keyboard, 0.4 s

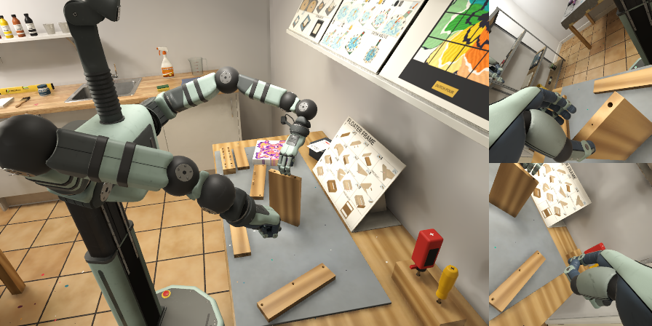R 8 501 486, 0 100 0, 88 0 47, 0, tips 28 65 80, 24 89 104, 5 34 54, -8 32 50. L 109 565 872, -1 100 0, 59 0 81, 45, tips 13 -11 105, 18 -68 105, 4 -68 105, -10 -68 102. Base. Camera 816, -3 53 85, 100 7 0

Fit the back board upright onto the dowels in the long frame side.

L> a13 f26 w7 q1 x1
